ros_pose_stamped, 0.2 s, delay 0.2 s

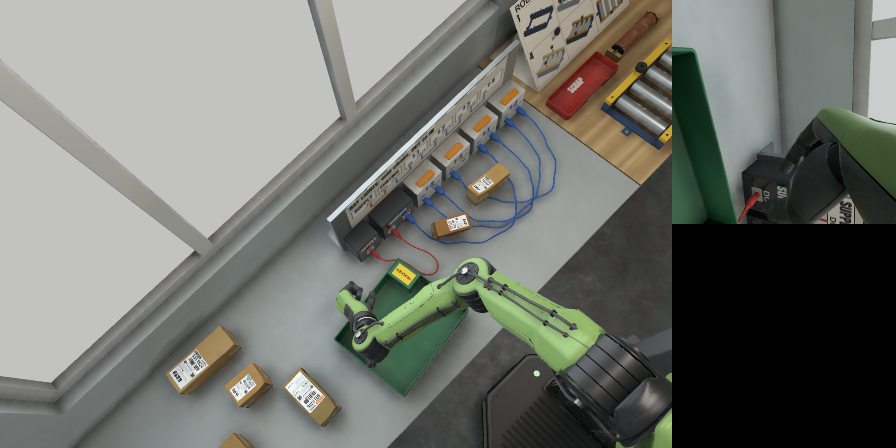R 212 -651 136, -67 -24 -70, 40 -92 -7, 17, tips 15 24 124, 15 69 125, 7 43 74, -10 40 66. Base. Camera 329 -294 1621, -12 -34 -93, -73 67 -15
pose: {position: {x: 0.2123, y: -0.6506, z: 0.1362}, orientation: {x: 0.900, y: 0.199, z: -0.385, w: 0.049}}
gripper: {position: 0.0170}
thumb: {thumb_x: 0.0151, thumb_y: 0.0243, thumb_z: 0.1244}
index: {index_x: 0.0152, index_y: 0.0694, index_z: 0.1254}
middle: {middle_x: 0.0067, middle_y: 0.0433, middle_z: 0.0740}
ring: {ring_x: -0.0100, ring_y: 0.0400, ring_z: 0.0656}
base: {forward: 0.0000, left: 0.0000, turn_left: 0.000}

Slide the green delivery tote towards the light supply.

pose: {position: {x: 0.2117, y: -0.6508, z: 0.1281}, orientation: {x: 0.909, y: 0.183, z: -0.372, w: 0.043}}
gripper: {position: 0.0174}
thumb: {thumb_x: 0.0152, thumb_y: 0.0241, thumb_z: 0.1244}
index: {index_x: 0.0152, index_y: 0.0691, index_z: 0.1254}
middle: {middle_x: 0.0066, middle_y: 0.0436, middle_z: 0.0736}
ring: {ring_x: -0.0100, ring_y: 0.0401, ring_z: 0.0652}
base: {forward: -0.0004, left: 0.0000, turn_left: 0.000}
